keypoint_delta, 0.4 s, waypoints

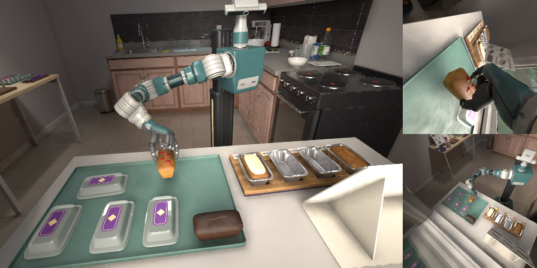R -141 426 602, 10 85 -52, 99 -2 16, 37, tips 16 11 124, 15 82 126, 6 44 69, -10 40 61, -21 40 55. Base. Camera 516, -2 49 87, 100 4 0

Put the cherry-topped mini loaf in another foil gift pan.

R571440501513500501483500495t500508499i500492499m500500496r500501496l500501497 B500500500
